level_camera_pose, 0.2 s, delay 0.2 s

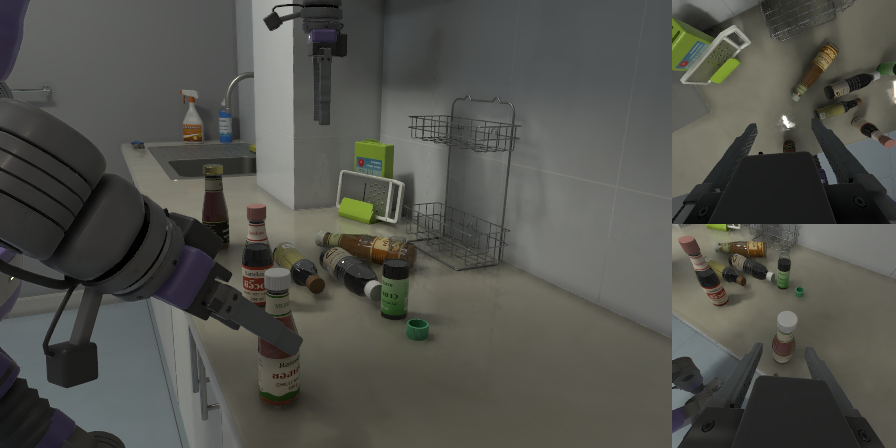R -66 220 434, 46 67 58, 78 0 -62, 62. L -25 69 938, 0 100 0, 15 0 -99, 80. Camera 303, 0 27 96, 100 -1 0
R483555359546567558578500438062 L494517485500600500515500401080

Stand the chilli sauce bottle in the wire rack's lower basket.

R488562364546567558578500438062
